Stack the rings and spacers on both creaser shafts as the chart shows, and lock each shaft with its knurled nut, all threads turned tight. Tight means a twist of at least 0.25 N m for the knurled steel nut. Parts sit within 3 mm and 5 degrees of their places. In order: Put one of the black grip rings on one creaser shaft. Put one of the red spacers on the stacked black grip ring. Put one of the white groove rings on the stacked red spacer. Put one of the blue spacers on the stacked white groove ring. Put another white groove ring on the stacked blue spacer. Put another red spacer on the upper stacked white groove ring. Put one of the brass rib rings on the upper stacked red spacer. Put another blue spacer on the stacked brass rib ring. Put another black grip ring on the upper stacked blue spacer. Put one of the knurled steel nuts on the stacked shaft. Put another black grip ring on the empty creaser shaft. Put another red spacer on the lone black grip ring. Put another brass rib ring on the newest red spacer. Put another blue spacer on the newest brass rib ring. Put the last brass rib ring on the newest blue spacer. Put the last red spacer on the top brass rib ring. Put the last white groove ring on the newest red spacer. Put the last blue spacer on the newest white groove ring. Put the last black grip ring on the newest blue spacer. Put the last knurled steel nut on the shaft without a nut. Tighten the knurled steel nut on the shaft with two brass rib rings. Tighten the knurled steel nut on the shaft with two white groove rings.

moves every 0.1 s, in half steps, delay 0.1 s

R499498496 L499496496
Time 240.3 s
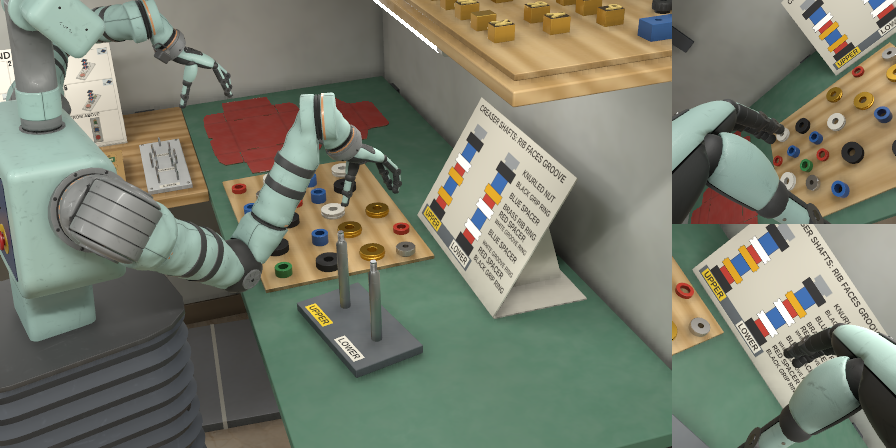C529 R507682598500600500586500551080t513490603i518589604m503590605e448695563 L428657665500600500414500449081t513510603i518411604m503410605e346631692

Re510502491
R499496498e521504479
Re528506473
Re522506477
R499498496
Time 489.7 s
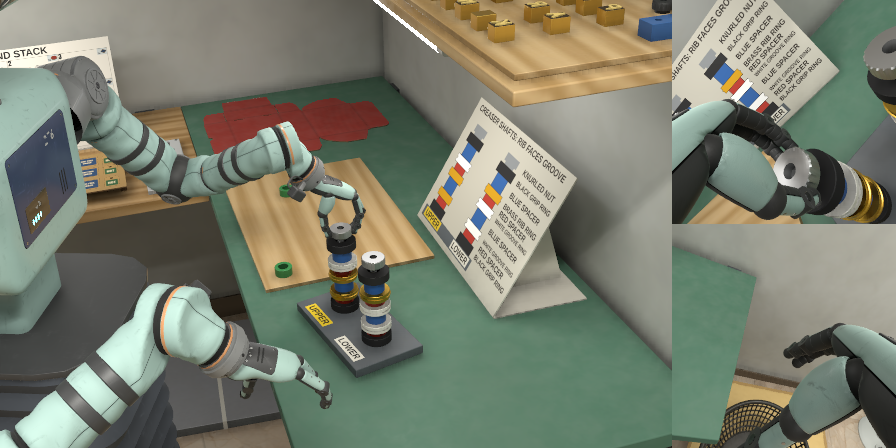C529 R476679461504594534599500488080t513490603i518589604m503590605e394665409 L494696593500600501403500475033t515486604i520441605m505441605e416682624

L499498502498596501500e483454563
L499496502498596501500
L499496502498596499500e507464531
L499498504498596499500
L499496504498596501500t497490499e536476502
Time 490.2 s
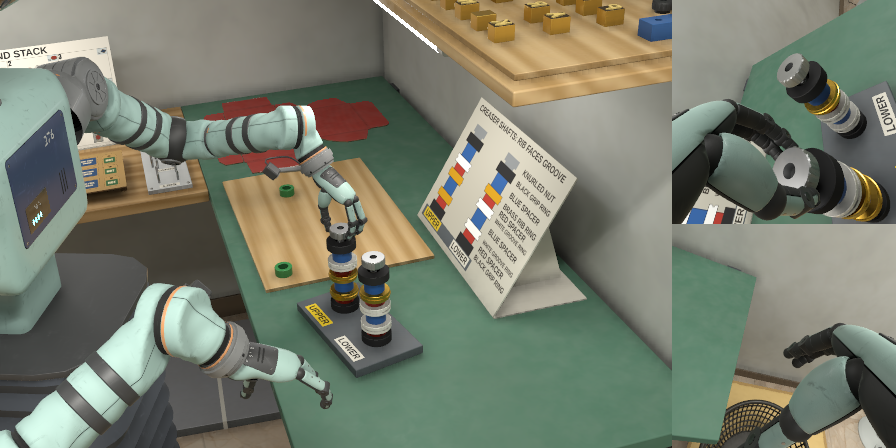C529 R476679461504594534599500488080t513490603i518589604m503590605e394665409 L494696592500600501422499563033t514486604i520441605m505440605e413669641

L499496502498596501500
L501498502498596501500
L501496504500596500500
L499496502500596500500e569474465
L499498502500596500500
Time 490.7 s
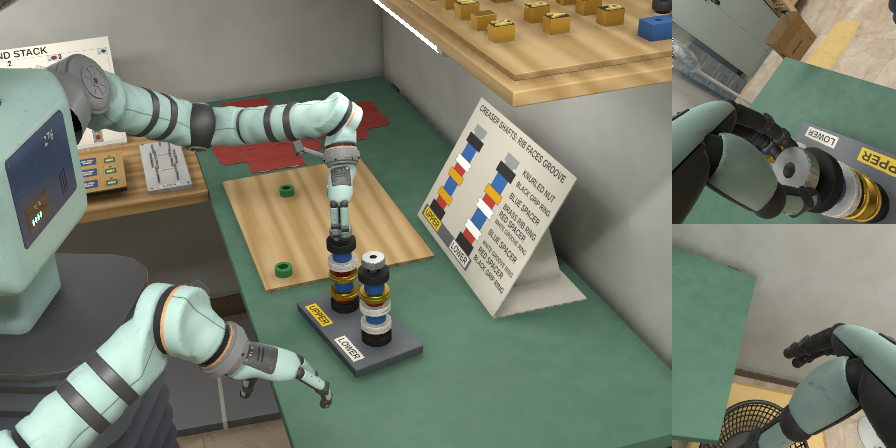C529 R476679461504594534599500488080t513490603i518589604m503590605e394665409 L493696592500600500502500600033t514485605i520440605m505439605e427662638

L501496502500594500500
L501496502500578500500t497491498m500507498
L501496502500558500500
L500496500502532499500
hold
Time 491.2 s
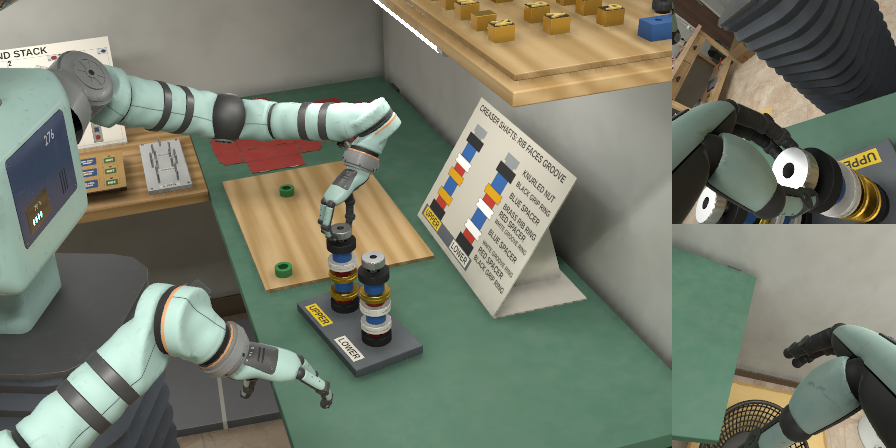C529 R476679461504594534599500488080t513490603i518589604m503590605e394665409 L493696593500600500567501574033t513486604i520440605m506439605e442654629

L502496499499502498500
hold
hold
L502496499t498493499i499504499m500505499
L502496499502494499500t499498500i500501500m500502500
L502496499500476500500t500501500i500499500m500499500
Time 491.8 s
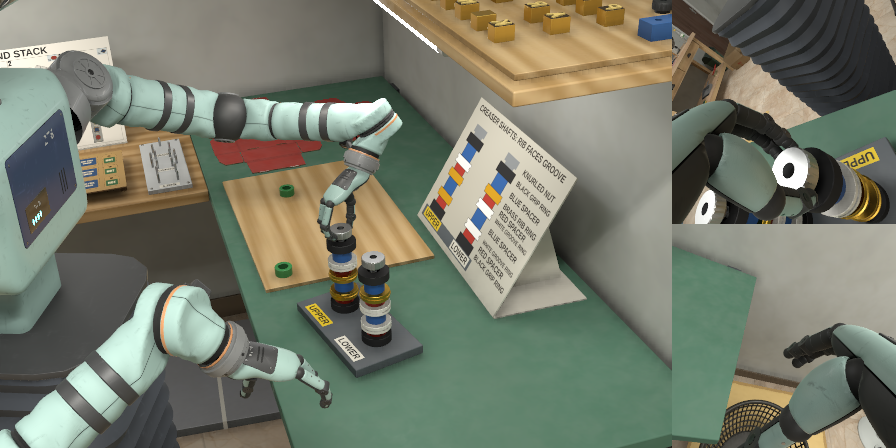C529 R476679461504594534599500488080t513490603i518589604m503590605e394665409 L493696593500600500568500573033t513486604i520440605m506439605e442654629

L502496499500454500500t500501500i500499500m500499500
L502496499500430500500t500502500i500498500m500498500e457530525
L500496500500410500500t500503500i500498500m500498500
L500496500499402498500t500505500i500494500m500495500
L501496502499402498500t500503500m500495500e432530530
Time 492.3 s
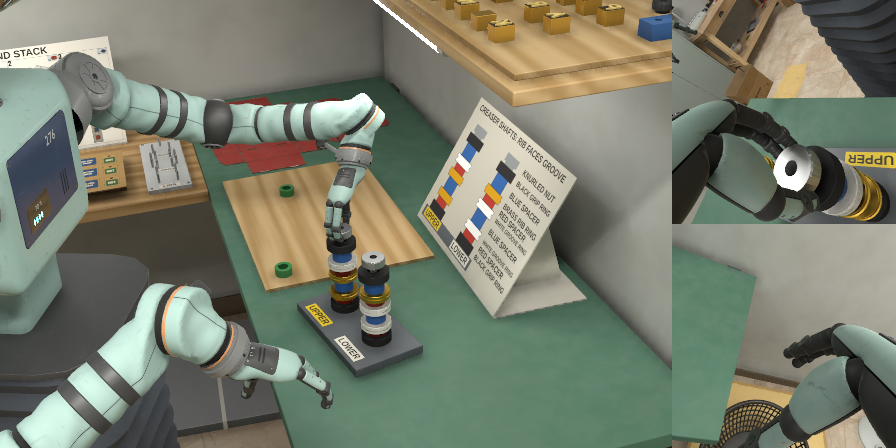C529 R477679461504594534599500488080t513490603i518589604m503590605e394665409 L493696592499600500523500597039t512488604i521437605m506437605e433659635

L499498502500402500500t500501500i499496500
L500498500500402500500e441524519
L499498498499402498500t501499500
R499498498 L500498500499402498500e461522503
L501496502499402498500
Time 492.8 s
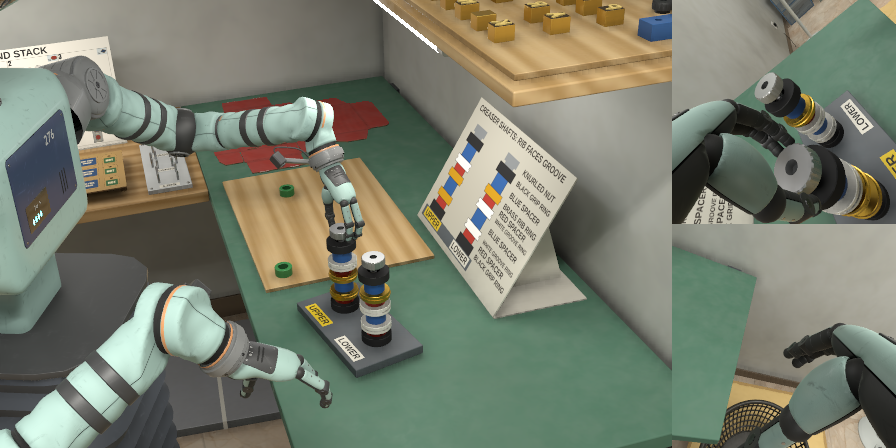C529 R476679461504594534599500488080t513490603i518589604m503590605e394665409 L494696593499600501434499575046t512491604i520432606m506432606e416666642

L498498501500402500500e491532476
L498498501500402500500
L499498502502402499500e517546443
L499498502502402499500
L499496502502400499500
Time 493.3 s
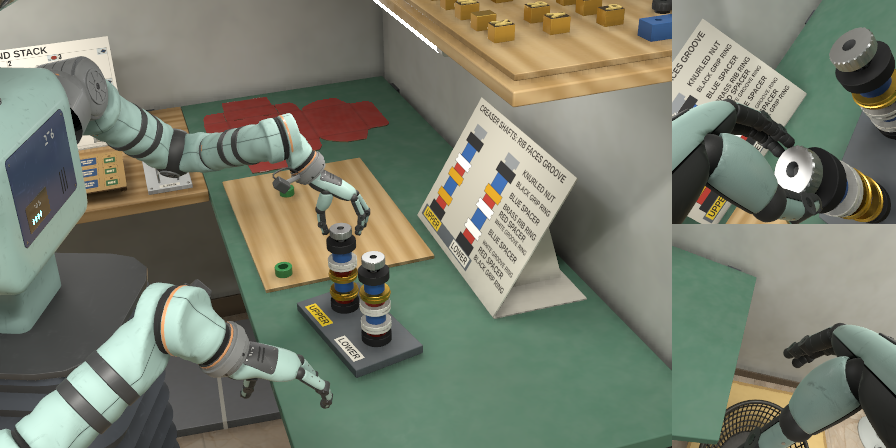C529 R476679461504594534599500488080t513490603i518589604m503590605e394665409 L494696593500600499400500490046t513490604i520432606m506432606e414675634

L498498501502400501500
L498498501502402501500
L498496499502402501500t500499500
L498496499502404501500
L495500497503422503500t500498500
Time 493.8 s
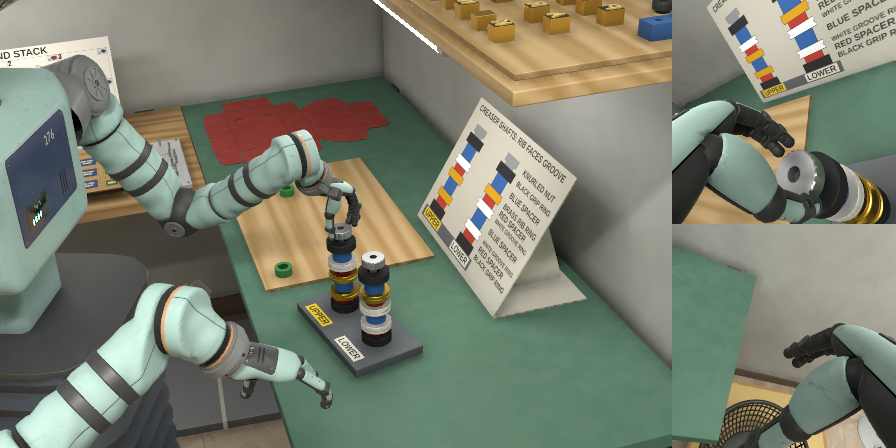C529 R476679461504594534599500488080t513490603i518589604m503590605e394665409 L494696594501600498451499413047t513491604i520432606m506432606e421689597

L495500497503444503500
L498498499503468503500
L498498501
hold
hold
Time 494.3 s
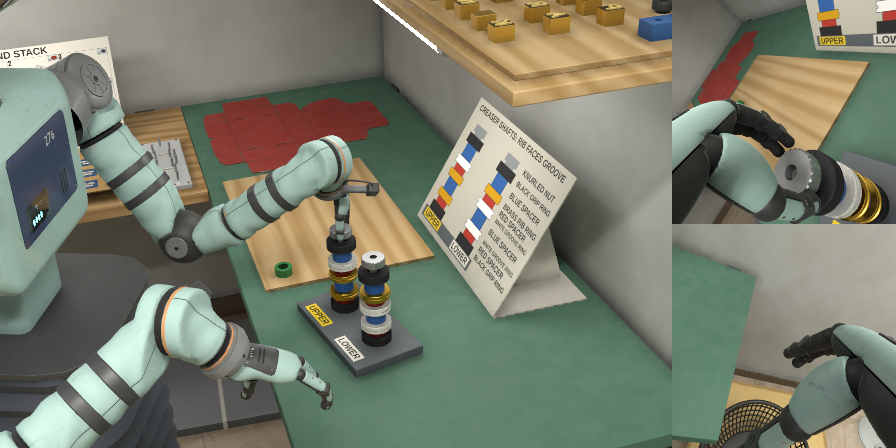C529 R477679460504594534599500488080t513490603i518589604m503590605e394665409 L494696593500600500495500400045t513490604i520432606m506432606e426686576

L498500499500502500500t500497500i500503500m500503500
L498500499500504500500t500495500i500505500m500505500
Lt500495500i500505500m500506500
Lt500495500i500505500m500506500
L497498503t500501500i500506500m500506500
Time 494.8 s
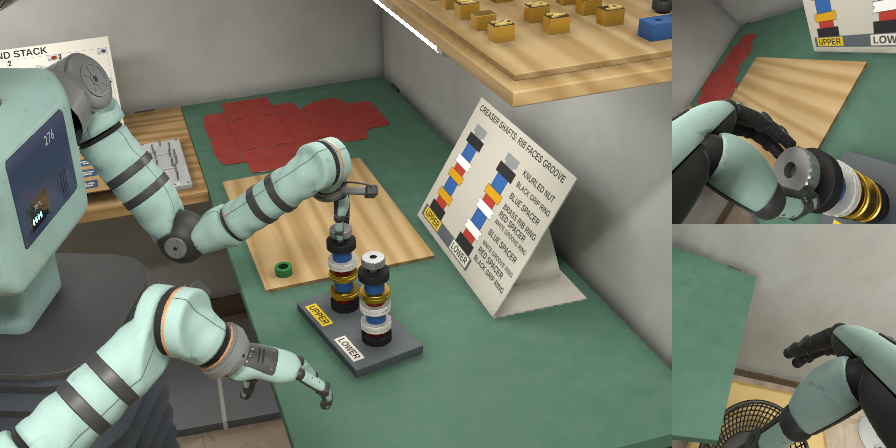C529 R476679460504594534599500488080t513490603i518589604m503590605e394665409 L493696593500600500493500400038t513487605i520436606m506436606e426686576

L497498503500504500500i500506500m500501500
L499498502500522500500t500497499i500501499m500502499
L501498502500544500500t500490499i500502499m499503499e482516551
L501498502499570498500t500488498m499504498
L499498502499592498500i500503500m500504499
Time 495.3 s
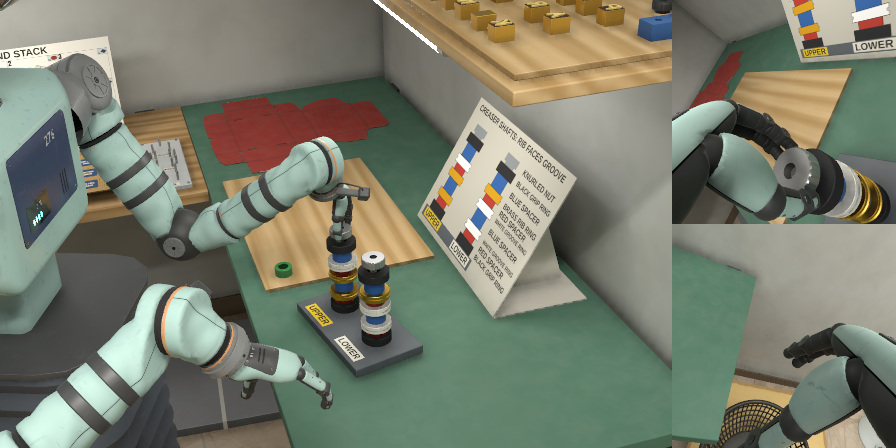C529 R477679461504594534599500488080t513490603i518589604m503590605e394665409 L494696593500600500476500403035t514487604i520440605m506439605e423688582

L497498503500600500500t499488498i499504499m500505498e472486660
L499498504499600502500t499488498i499505499m500506498
L499498504499600502500
L499498502498602501500t498488498m500505499
L499498502498602501500t497488498
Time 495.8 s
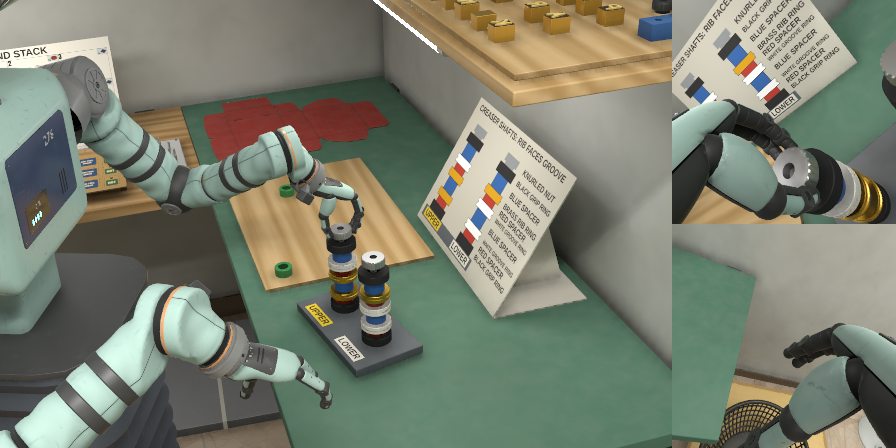C529 R476679461504594534599500488080t513490603i518589604m503590605e394665409 L494696593500600501408500461033t515485604i520440605m505440605e416683622

L499498502498602501500
L499498502498602501500
L499498502498600501500
L499498502498600501500
L499498502498600501500e536474502
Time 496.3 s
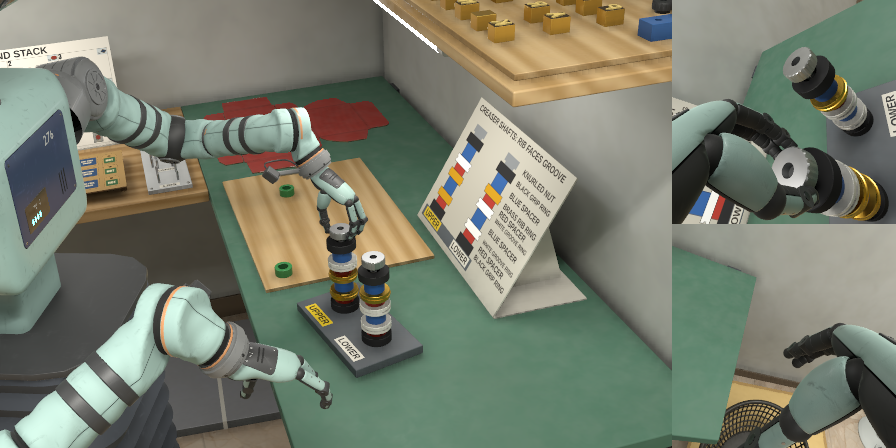C529 R476679461504594534599500488080t513490603i518589604m503590605e394665409 L493697592500600501416499554033t514485604i520440605m505439605e413667642

L499498502498600501500
L501498502498600501500
L501498502498602501500
L500498500500602500500e574478460
L500498500500602500500t497488498
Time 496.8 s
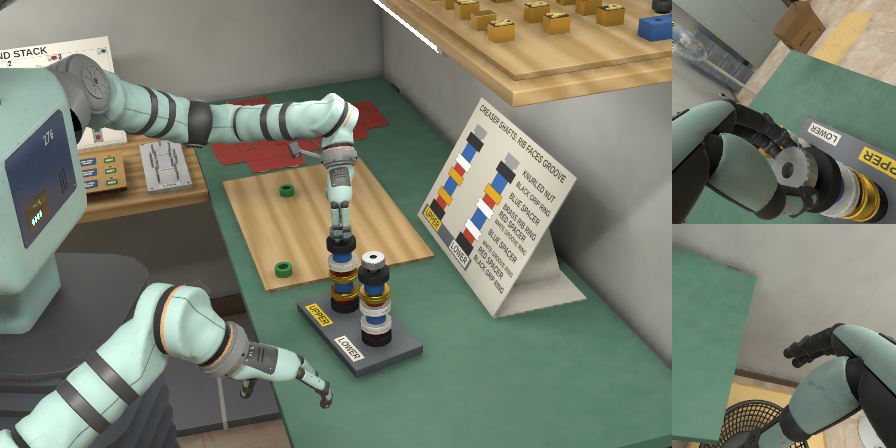C529 R476679461504594534599500488080t513490603i518589604m503590605e394665409 L493697592500600500496500600033t514485604i520440605m505439605e427660639

L500496500500598500500
L500496500500582500500
L499498498500562500500
L499496498502534499500
hold
